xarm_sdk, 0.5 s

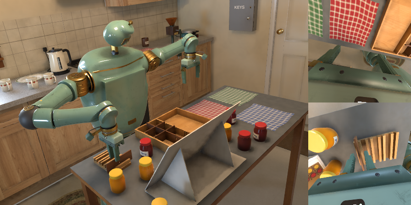R 423 -305 76, 0 1 -100, -100 -2 0, 28. L 327 336 216, 0 0 -100, 0 -100 0, 110. Base. Camera 1242 -782 716, -68 61 -40, 69 72 -9
right.set_servo_cartesian([423.5, -305.2, 76.4, 180.0, 0.4, -88.7])
right.set_gripper_position(215)
left.set_servo_cartesian([326.8, 336.3, 215.8, 180.0, 0.0, 0.0])
left.set_gripper_position(850)
base.move(0.0, 0.0, 0.0)

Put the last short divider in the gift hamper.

right.set_servo_cartesian([423.0, -305.4, 54.8, 180.1, 0.0, -88.7])
left.set_servo_cartesian([326.8, 336.7, 215.6, 180.0, 0.1, 0.0])
base.move(0.1, 0.1, 0.0)
